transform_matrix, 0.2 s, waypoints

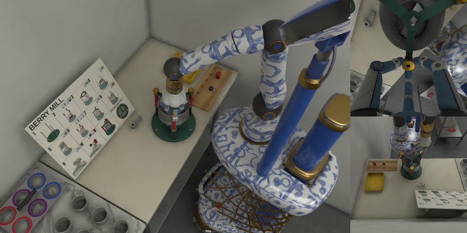R 328 232 200, 0 0 -100, -96 -29 0, 22, tips 0 -19 147, 17 9 146, -16 9 146. Base. Camera -158 788 1222, 38 -44 -82, -75 -66 1
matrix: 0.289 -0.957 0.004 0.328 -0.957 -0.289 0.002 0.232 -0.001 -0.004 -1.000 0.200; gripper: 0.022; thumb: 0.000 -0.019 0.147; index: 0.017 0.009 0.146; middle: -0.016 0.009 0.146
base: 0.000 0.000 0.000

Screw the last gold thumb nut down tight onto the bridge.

matrix: 0.289 -0.957 0.004 0.328 -0.957 -0.289 0.003 0.232 -0.001 -0.005 -1.000 0.199; gripper: 0.007; thumb: 0.000 -0.009 0.143; index: 0.007 0.003 0.142; middle: -0.006 0.001 0.140
